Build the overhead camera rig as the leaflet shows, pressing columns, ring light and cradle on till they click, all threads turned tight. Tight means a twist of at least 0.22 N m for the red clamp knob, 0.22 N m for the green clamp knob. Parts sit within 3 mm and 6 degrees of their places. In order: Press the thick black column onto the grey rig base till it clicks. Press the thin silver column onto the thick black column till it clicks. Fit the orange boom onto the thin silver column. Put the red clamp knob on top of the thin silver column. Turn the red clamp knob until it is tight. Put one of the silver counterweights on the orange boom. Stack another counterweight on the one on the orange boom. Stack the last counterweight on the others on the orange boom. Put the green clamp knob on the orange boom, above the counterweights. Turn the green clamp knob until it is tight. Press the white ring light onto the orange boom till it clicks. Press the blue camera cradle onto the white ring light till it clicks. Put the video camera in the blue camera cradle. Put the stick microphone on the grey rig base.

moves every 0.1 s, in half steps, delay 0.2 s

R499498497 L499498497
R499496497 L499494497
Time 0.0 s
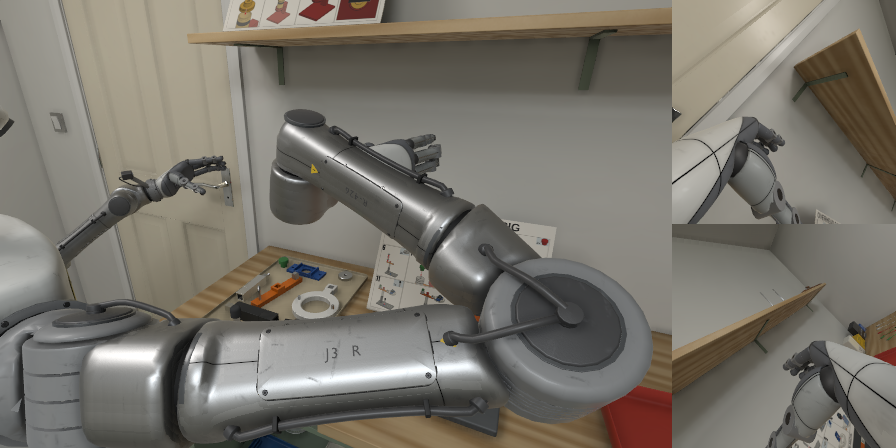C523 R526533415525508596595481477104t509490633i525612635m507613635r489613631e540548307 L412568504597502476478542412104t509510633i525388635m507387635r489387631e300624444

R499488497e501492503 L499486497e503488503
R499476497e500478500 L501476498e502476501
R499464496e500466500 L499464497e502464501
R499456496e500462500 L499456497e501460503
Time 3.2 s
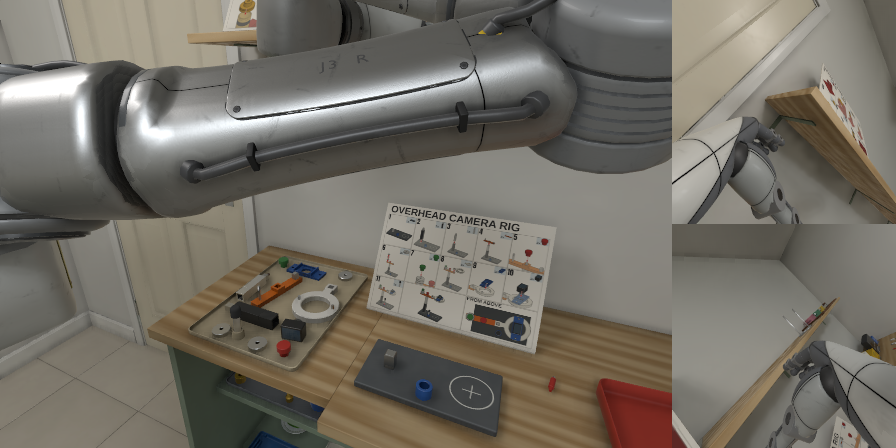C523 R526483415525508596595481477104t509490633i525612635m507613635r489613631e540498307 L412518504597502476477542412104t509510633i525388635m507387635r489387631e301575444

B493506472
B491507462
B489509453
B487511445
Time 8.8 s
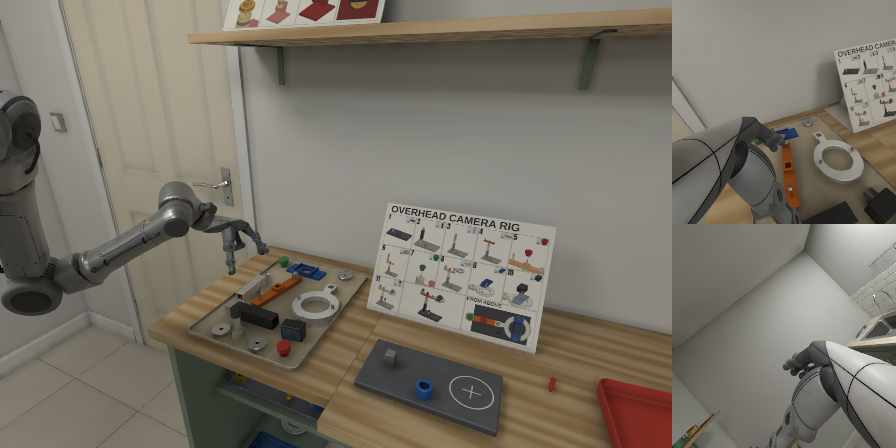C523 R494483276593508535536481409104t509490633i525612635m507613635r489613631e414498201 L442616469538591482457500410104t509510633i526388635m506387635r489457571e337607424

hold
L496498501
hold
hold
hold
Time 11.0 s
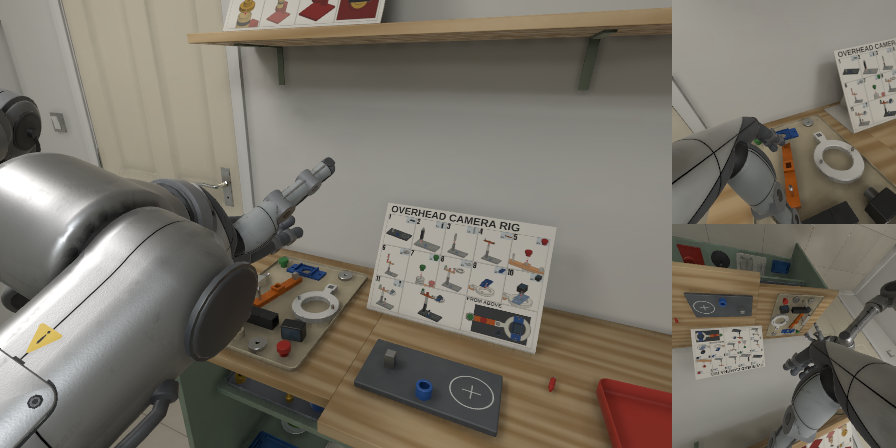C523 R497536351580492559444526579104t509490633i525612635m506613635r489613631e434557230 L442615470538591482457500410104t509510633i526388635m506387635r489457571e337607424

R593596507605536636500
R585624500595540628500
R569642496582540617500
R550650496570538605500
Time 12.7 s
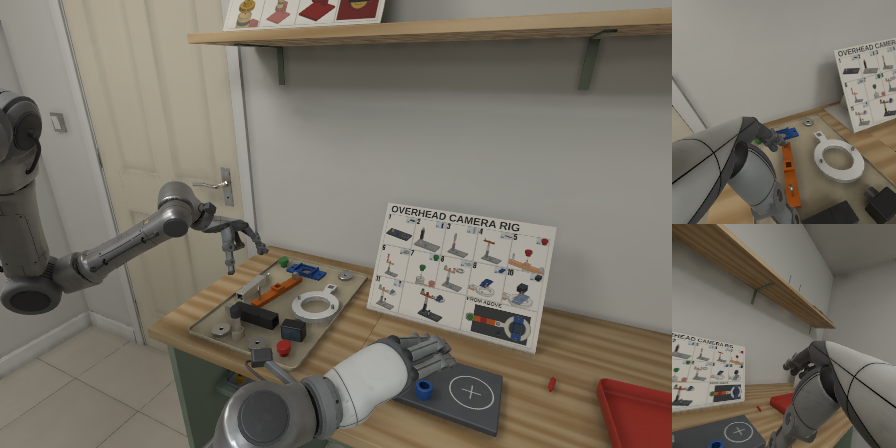C523 R523599354548566557576436511104t509490633i525612635m506613635r489613631e417595263 L441617469538591482457500410104t509510633i526388635m506387635r489457571e335606425

L491510490t500499500i500501500m500501500e489498494
L494506492t500497500i500502500m500503500e489494501
L494508492t500498499i500502499m500505500e487494506
L493508491t501496500e489496501
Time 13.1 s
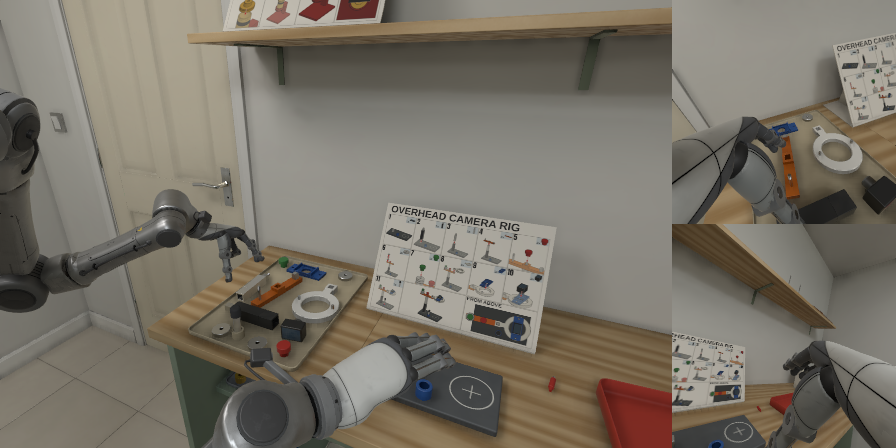C523 R523599354548566557576436511104t509490633i525612635m506613635r489613631e417595263 L439620467538591482457500410099t509506634i526393636m506390635r489457571e330605424

L492508493t501496500i500500498m500505500
L493508491t500497500i500501498m500501500
L494508492t500482501i500502500m500509500r500500498
L494508494t500499500i500495499m500501500r500499500e491496501
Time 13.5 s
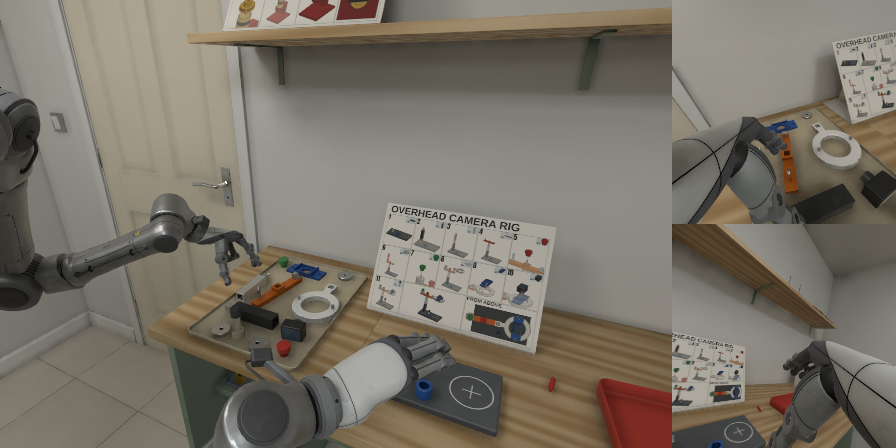C523 R523599354548566557576436511104t509490633i525612635m506613635r489613631e417595263 L438622465538591482457500410089t510501634i525397636m506396635r489457571e328604423

L494508494t500499500i500499499m500503500r500500501e487494506
L494508494t500502499i500504499m500503500r500500501e491496501
L494508492i500509500e492498497
L493508491t501497500i500505500m500505500e491496501
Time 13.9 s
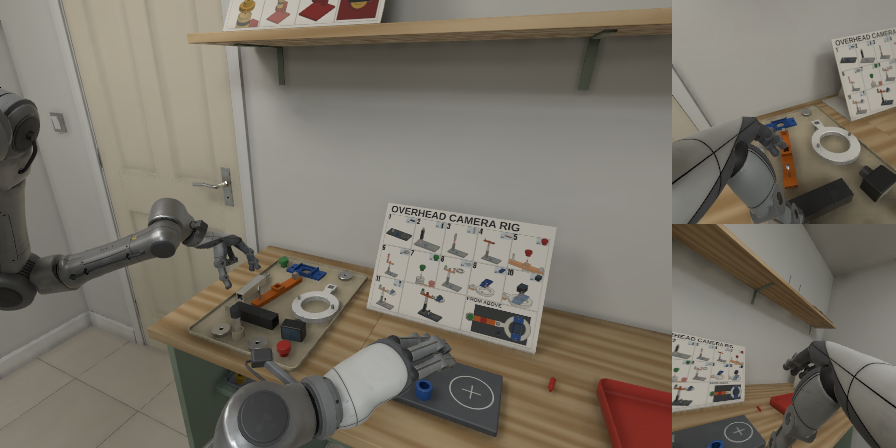C523 R523599354548566557576436511104t509490633i525612635m506613635r489613631e417595263 L437625464538591482457500410082t511497634i525397635m506400635r489457571e326603423

L492508493t501496500i500504500m500505500e490494505
L494508494t501496500i500504500m501505500e494496500
L494508492t501496500i500504500m501505500e496500494
L494508492t501496500i500504500m500505500e497502490
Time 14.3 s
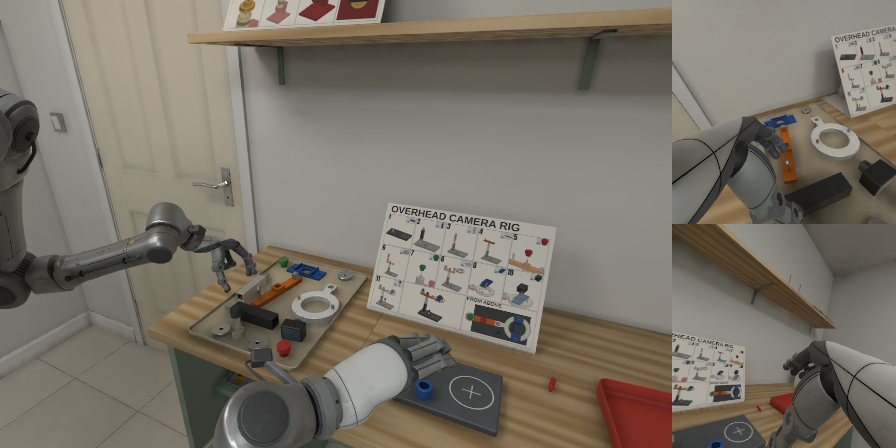C523 R523599354548566557576436511104t509490633i525612635m506613635r489613631e417595263 L436627463538591482457500410071t512492634i525404636m506406635r489457571e323602423

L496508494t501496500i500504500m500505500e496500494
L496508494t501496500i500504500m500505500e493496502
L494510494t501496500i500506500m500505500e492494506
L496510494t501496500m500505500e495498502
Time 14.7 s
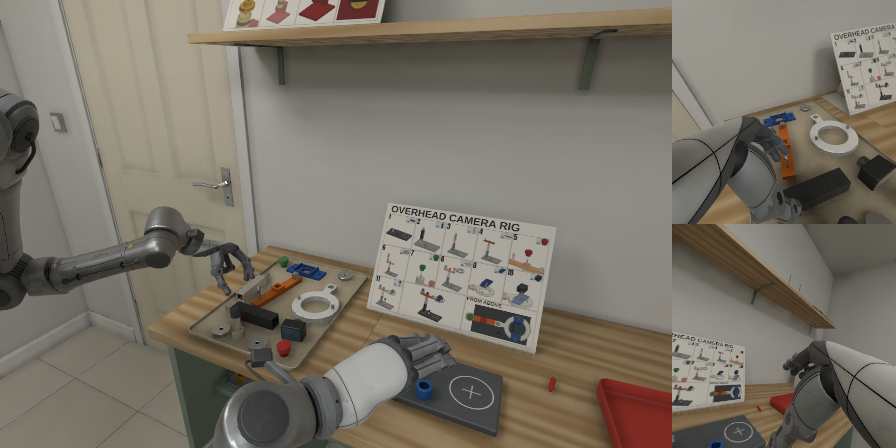C523 R523599354548566557576436511104t509490633i525612635m506613635r489613631e417595263 L435629461538591482457500410061t512487634i525409636m507412635r489457571e322602422

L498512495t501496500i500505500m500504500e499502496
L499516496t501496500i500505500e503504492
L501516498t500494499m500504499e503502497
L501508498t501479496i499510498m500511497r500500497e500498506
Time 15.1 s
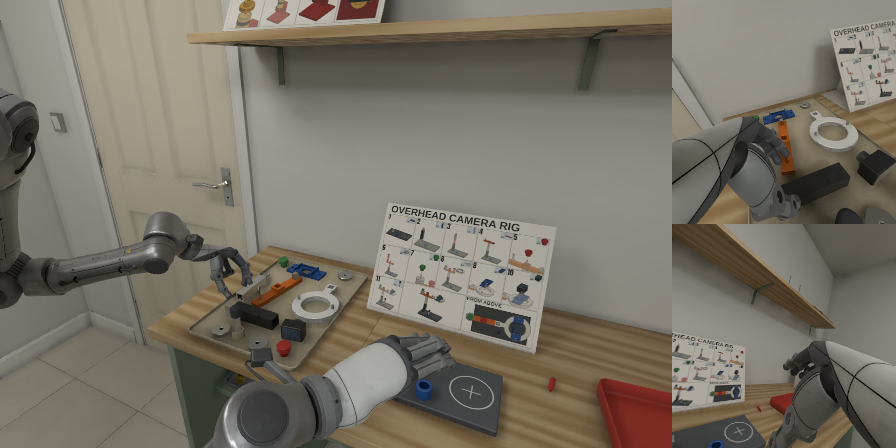C523 R523599354548566557576436511104t509490633i525612635m506613635r489613631e417595263 L435632461538591482457500410050t513483634i525415636m507418635r489457571e321602421

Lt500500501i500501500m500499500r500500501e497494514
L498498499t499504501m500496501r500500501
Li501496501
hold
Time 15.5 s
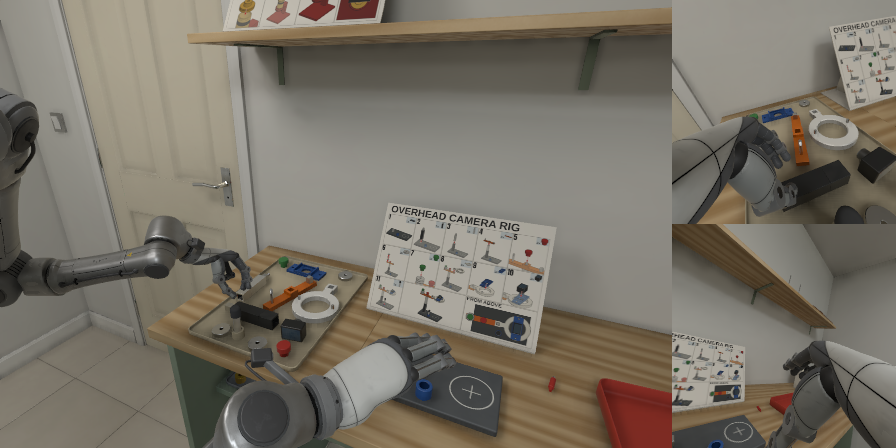C523 R523599354548566557576436511104t509490633i525612635m506613635r489613631e417595263 L435634461538591482457500410041t514477634i525419635m507420635r489457571e320601423

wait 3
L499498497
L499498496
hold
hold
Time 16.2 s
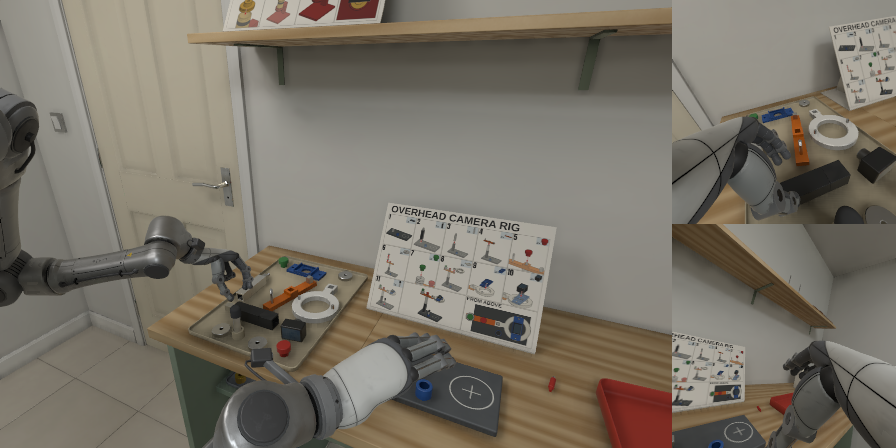C523 R523599354548566557576436511104t509490633i525612635m506613635r489613631e417595263 L436634460538591482457500410046t514480634i526418636m507418635r489457572e321601423

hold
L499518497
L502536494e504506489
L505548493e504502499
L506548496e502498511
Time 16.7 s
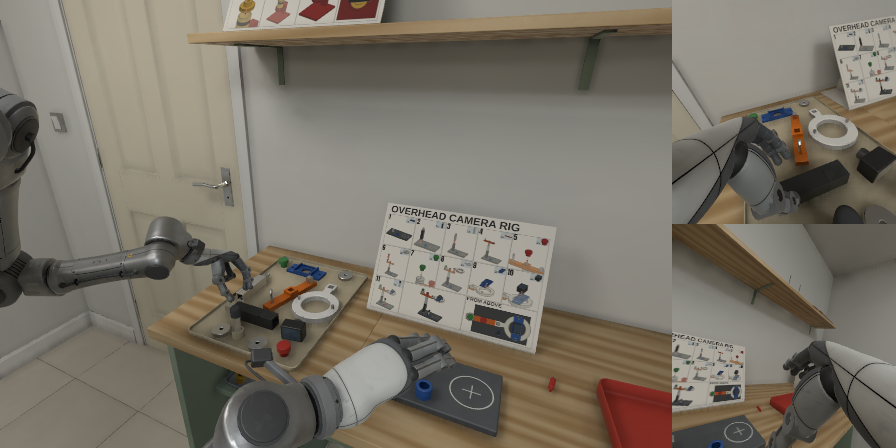C523 R523599354548566557576436511104t509490633i525612635m506613635r489613631e417595263 L436638460538591481457500410046t514480634i526418636m507418635r489457572e321602421

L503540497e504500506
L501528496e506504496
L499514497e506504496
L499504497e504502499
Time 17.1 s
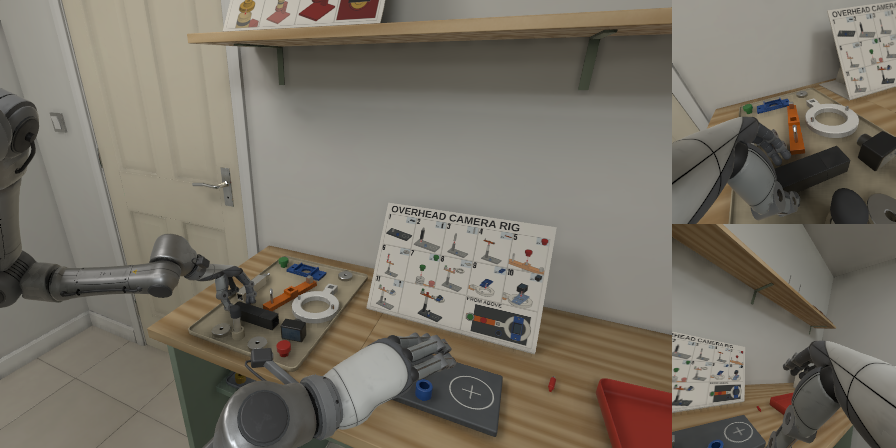C523 R523599354548566557576436511104t509490633i525612635m506613635r489613631e417595263 L437646459538591482457500410046t514480634i526418636m507418635r489457572e321602422

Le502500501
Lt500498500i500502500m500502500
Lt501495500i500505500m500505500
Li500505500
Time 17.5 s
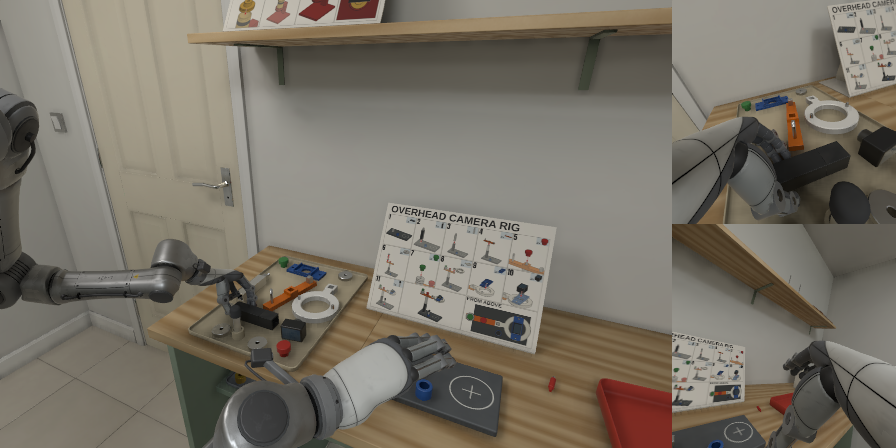C523 R523599354548566557576436511104t509490633i525612635m506613635r489613631e417595263 L437648459538591482457500410044t514479634i526419636m507419635r489457572e321602422

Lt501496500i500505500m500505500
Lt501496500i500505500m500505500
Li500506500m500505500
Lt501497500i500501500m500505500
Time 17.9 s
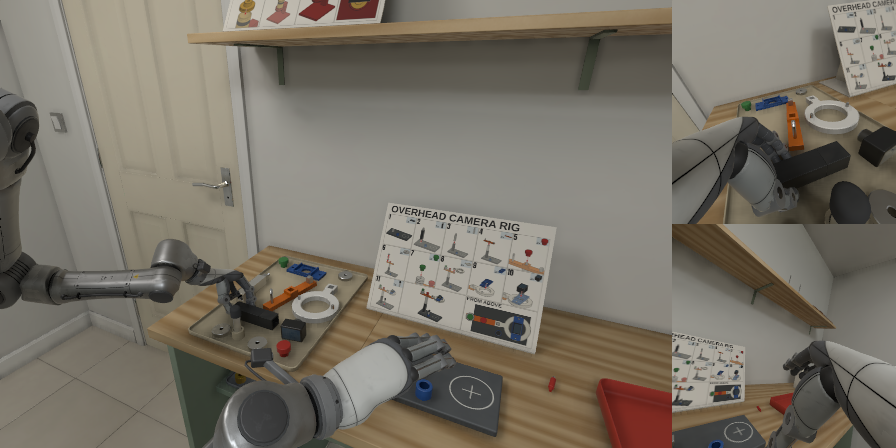C523 R523599354548566557576436511104t509490633i525612635m506613635r489613631e417595263 L437648459538591482457500410034t514474634i526424636m507424635r489457572e321602422

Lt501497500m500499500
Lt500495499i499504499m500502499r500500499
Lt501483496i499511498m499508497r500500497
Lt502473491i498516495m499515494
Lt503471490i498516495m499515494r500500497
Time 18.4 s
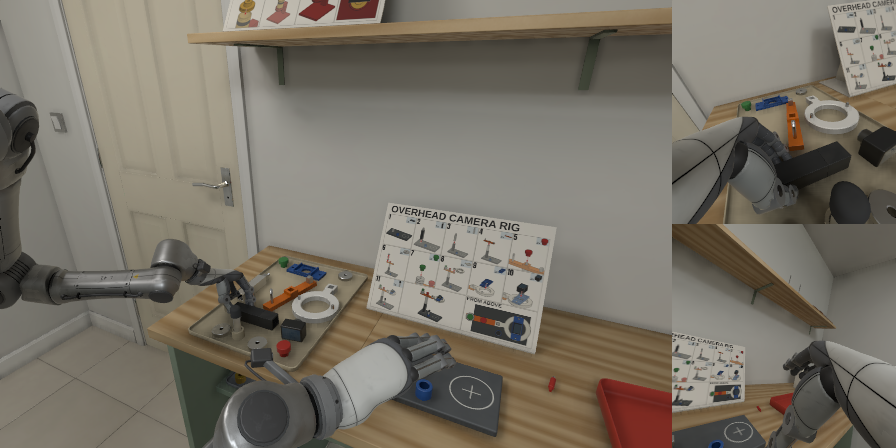C523 R523599354548566557576436511104t509490633i525612635m506613635r489613631e417595263 L437648459538591482457500410028t515471634i526428636m507428635r489457570e321602422

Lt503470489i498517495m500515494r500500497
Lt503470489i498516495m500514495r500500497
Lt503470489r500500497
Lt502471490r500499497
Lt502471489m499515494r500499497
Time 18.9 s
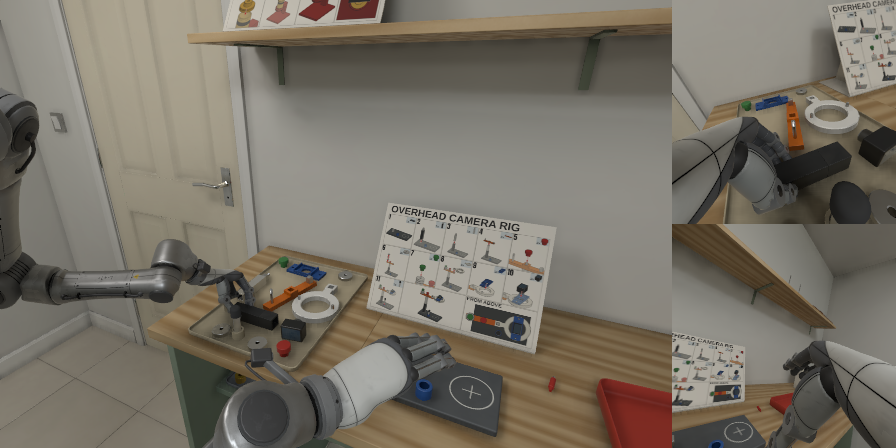C523 R523599354548566557576436511104t509490633i525612635m506613635r489613631e417595263 L437648459538591482457500410026t515471634i526428635m507428635r489457566e321602422

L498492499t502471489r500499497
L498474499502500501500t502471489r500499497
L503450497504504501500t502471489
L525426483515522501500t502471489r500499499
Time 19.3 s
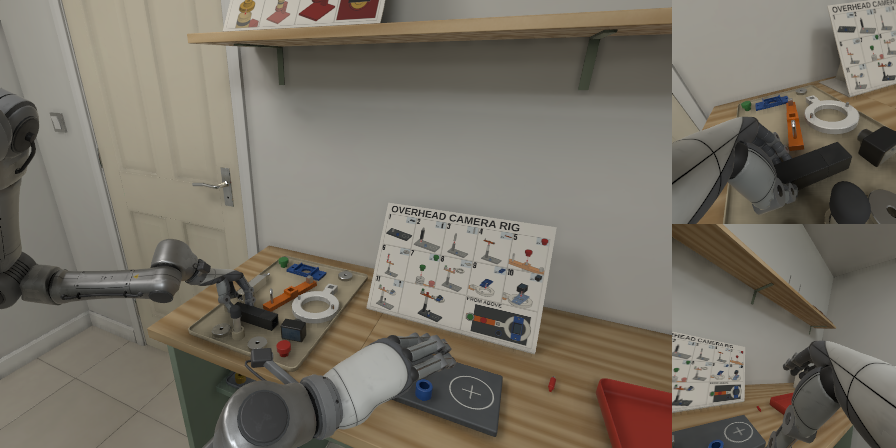C523 R523599354548566557576436511104t509490633i525612635m506613635r489613631e417595263 L437647459538591482457500410026t515471634i525428635m507428635r489455562e321601422

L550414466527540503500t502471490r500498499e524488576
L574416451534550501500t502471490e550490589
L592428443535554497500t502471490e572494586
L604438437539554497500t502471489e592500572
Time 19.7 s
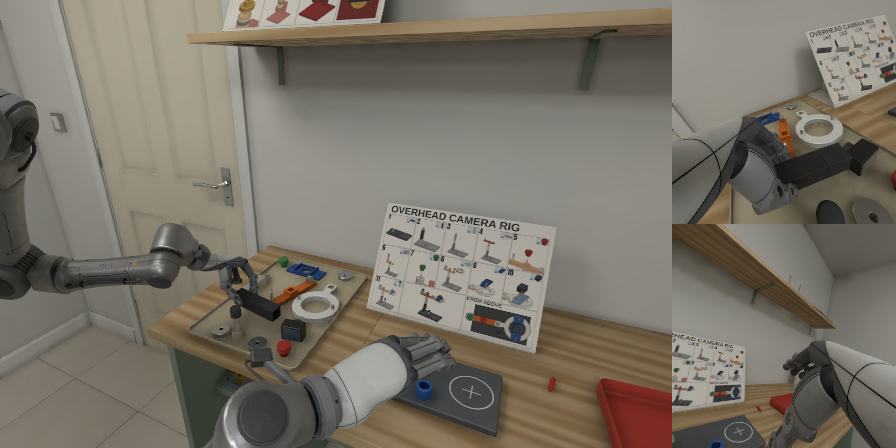C523 R523599354548566557576435511104t509490633i525612635m506613635r489613631e417595263 L447630453533594489436514424026t515471634i525428635m507428635r489453560e327600436

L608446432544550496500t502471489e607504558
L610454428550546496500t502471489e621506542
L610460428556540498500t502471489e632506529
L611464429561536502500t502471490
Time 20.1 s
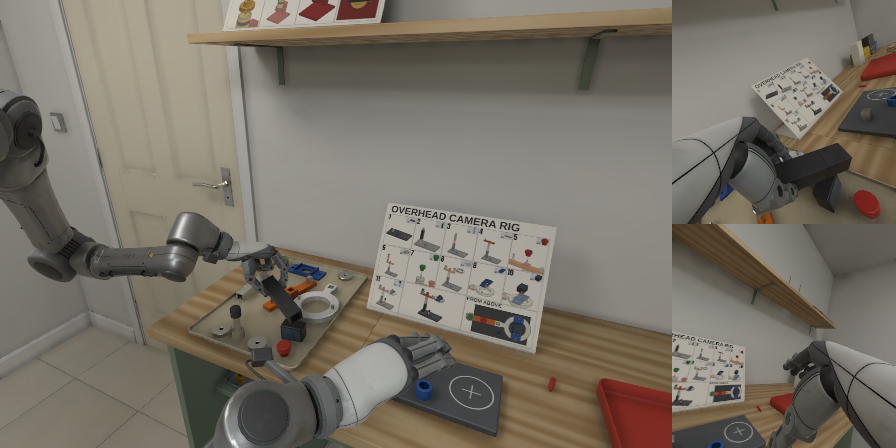C523 R523599354548566557576436511104t509490633i525612635m506613635r489613631e417595263 L470619441533594509415534460026t515471634i525428635m507428635r489453560e349600448

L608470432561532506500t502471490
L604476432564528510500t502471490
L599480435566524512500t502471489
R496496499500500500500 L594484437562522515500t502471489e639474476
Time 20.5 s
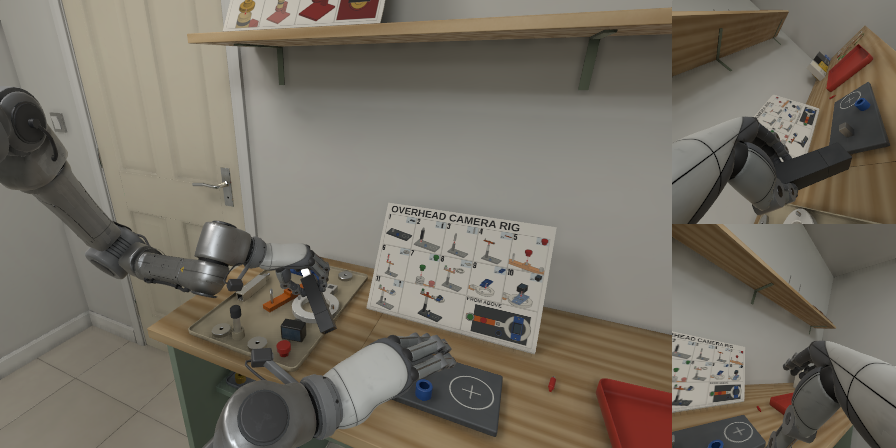C523 R523599354548566557576436511104t509490633i525612635m506613635r489613631e417595263 L492613429534585539408539495026t515471634i525428635m507428635r489453560e380600449

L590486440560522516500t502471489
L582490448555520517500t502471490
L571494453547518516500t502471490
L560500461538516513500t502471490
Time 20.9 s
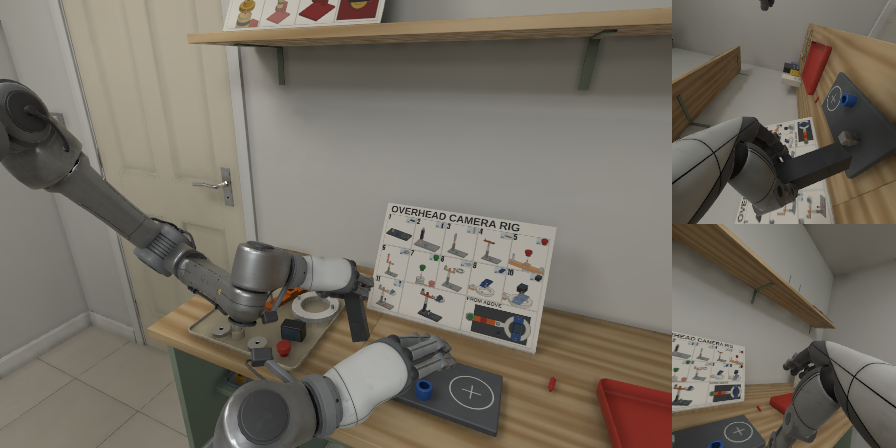C523 R523599354548566557576436511104t509490633i525612635m506613635r489613631e417595263 L514609417534560572406520528026t515471633i525428635m507428635r489453560e407594443

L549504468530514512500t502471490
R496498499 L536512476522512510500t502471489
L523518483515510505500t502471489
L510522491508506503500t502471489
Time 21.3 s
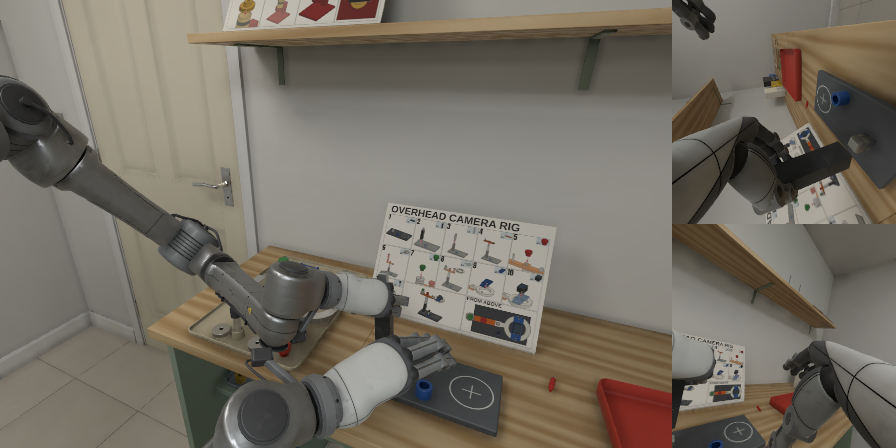C523 R523599354548566557576436511104t509490633i525612635m506613635r489613631e417595263 L526610410537544582408502540026t515471634i525428635m507428635r489453560e420590437

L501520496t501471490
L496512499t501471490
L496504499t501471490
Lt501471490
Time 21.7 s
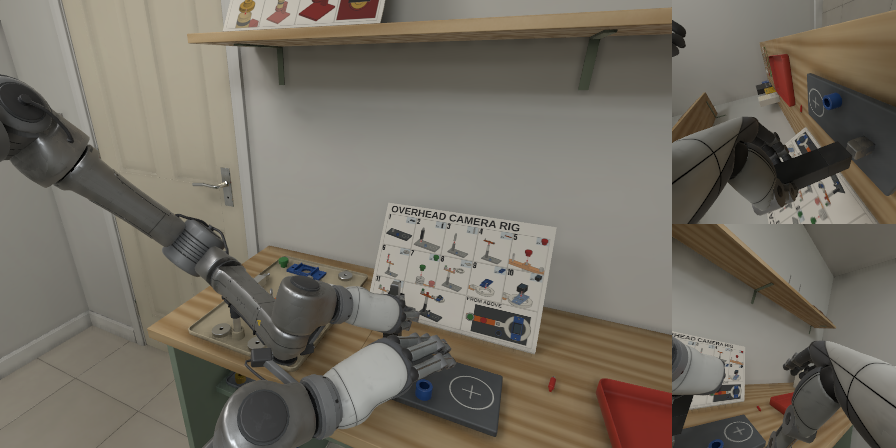C523 R523599354548566557576436511104t509490633i525612635m506613635r489613631e417595263 L528614409538541583409500542026t515471634i525428635m507428635r489453560e421590435

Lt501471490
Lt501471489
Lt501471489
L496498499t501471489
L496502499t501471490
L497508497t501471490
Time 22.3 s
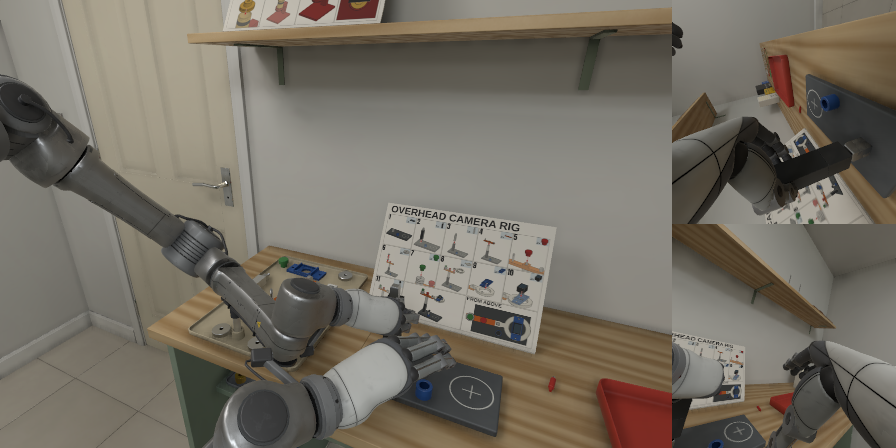C523 R523599354548566557576436511104t509490633i525612635m506613635r489613631e417595263 L528615409538542582409500542026t515471633i525428635m507428635r489453560e420590435

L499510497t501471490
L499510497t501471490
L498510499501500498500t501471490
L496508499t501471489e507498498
